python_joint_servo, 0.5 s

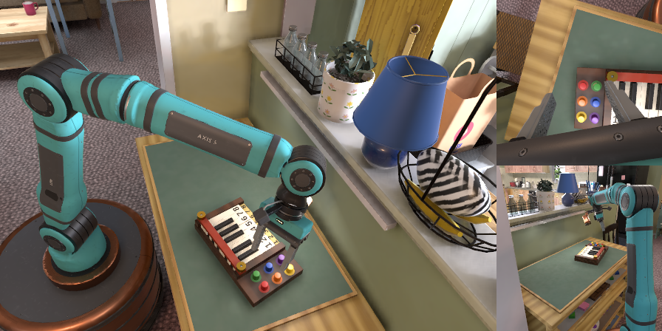R joints 0 12 88 -18 87 -67, 753 -66 185, -13 -32 -94, -94 35 1, 70. Camera 805 -502 863, -19 70 -68, 95 31 5
arm.servo_j([-0.007, 0.214, 1.543, -0.322, 1.523, -1.165])
arm.gripper.move(0.070)

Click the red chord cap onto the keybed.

arm.servo_j([-0.008, 0.211, 1.489, -0.324, 1.579, -1.181])
